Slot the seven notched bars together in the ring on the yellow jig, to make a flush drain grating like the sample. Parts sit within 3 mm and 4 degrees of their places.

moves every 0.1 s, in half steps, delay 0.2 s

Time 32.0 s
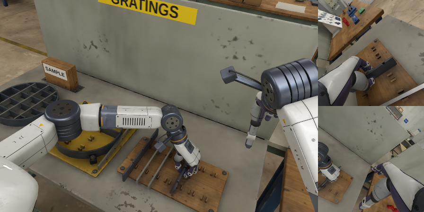C539 R567601356500600500545500589096t515488623i521606624m504606625r487607622l472604602e579601270 L534680379490599505411488545002t516458621i523441624m506441624r490458556l478458551e437626381

L500496500489500479500t501488496
L500498500493500486500
Lt502485495i499508497m500509496
Lt501486495
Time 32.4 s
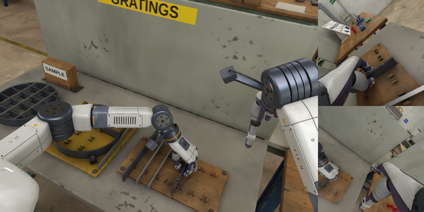C539 R567601356500600500545500589096t515488623i521606624m504606625r487607622l472604602e579601270 L534679379504600498411505545001t516459622i523443625m506443624r490457556l478458551e431631383

hold
Lt501484494i499509497
L500498498
Lt502484493
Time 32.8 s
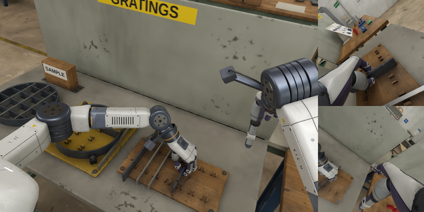C539 R567601356500600500545500589096t515488623i521606624m504606625r487607622l472604602e579601270 L534679379505600498411505545001t516459623i523443625m507443624r490457556l478458551e431632383

hold
hold
L500478498
L500454498
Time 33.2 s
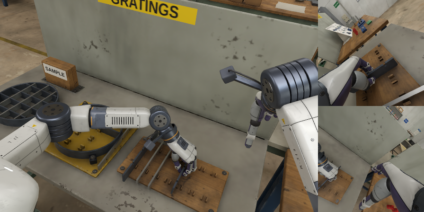C539 R567601356500600500545500589096t515488623i521606624m504606625r487607622l472604602e579601270 L534679379505600498411505545001t516459623i524443625m507443625r490457556l478458551e431632383

L500426500500496498500
L492414502500492498500
L469418510500480498500e459446517
L441434516500470498500e425446525
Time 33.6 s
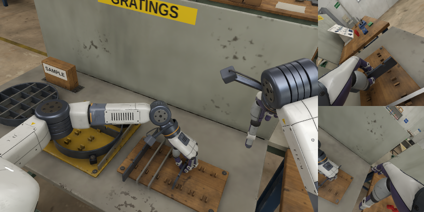C539 R567601356500600500545500589096t515488623i521606624m504606625r487607622l472604602e579601270 L534669379505600498410506543001t516459623i524443625m507443625r490457556l478458551e430626384

L419458523500462498500e399454526
L409480526502462498500e391464521
L407492526502460498500e389468513
L407496526500462498500e396476506
